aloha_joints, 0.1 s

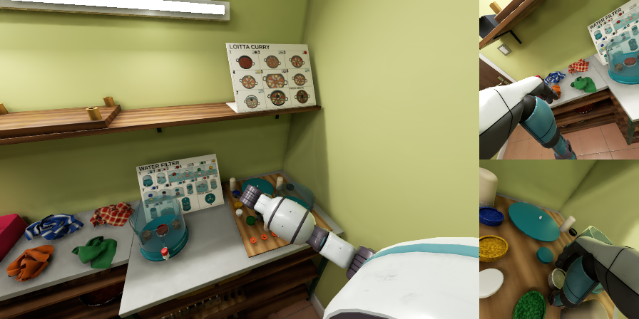R joints 22 41 -18 99 2 -100 82, 591 -515 32, -7 -10 -99, 34 -94 7, 59, tips 21 19 153, 34 99 155, 9 98 154. L joints 22 64 -8 129 49 -81 38, 550 372 286, 0 0 -100, -100 0 0, 119, tips 21 13 152, 30 -130 154, 6 -130 154. Torso joints 558. Base. Head -33 31. Camera 117 -49 762, 72 -47 -52, -55 -84 0
[0.378, 1.114, -0.138, 2.249, 0.864, -1.414, 0.667, 1.00, 0.021, 0.013, 0.152, 0.030, -0.130, 0.154, 0.006, -0.130, 0.154, 0.378, 0.720, -0.316, 1.731, 0.028, -1.742, 1.429, 0.50, 0.021, 0.019, 0.153, 0.034, 0.099, 0.155, 0.009, 0.098, 0.154, 0.558, 0.000, 0.000, 0.000, -0.578, 0.542]

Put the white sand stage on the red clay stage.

[0.382, 1.113, -0.140, 2.249, 0.863, -1.416, 0.668, 1.00, 0.021, 0.013, 0.152, 0.030, -0.130, 0.154, 0.006, -0.130, 0.154, 0.378, 0.719, -0.320, 1.730, 0.023, -1.740, 1.431, 0.42, 0.021, 0.024, 0.153, 0.034, 0.093, 0.155, 0.009, 0.093, 0.154, 0.558, 0.000, 0.000, 0.000, -0.578, 0.542]
